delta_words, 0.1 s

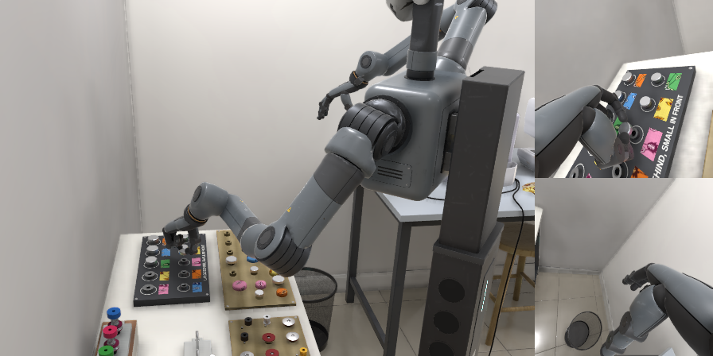R 242 511 1815, 0 100 0, -84 0 54, 96, tips 17 -13 122, 29 106 123, 6 107 125, -18 107 121. L -221 771 1350, 0 100 0, 88 0 -48, 8, tips 17 -29 108, 25 -62 109, 6 -45 64, -13 -42 57. Base. Camera 818, 1 37 93, 100 -2 0

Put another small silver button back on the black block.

R right 0 L down 3 tipaway 0 close 8t503487494i499512493m500500500r500500500 B500500500
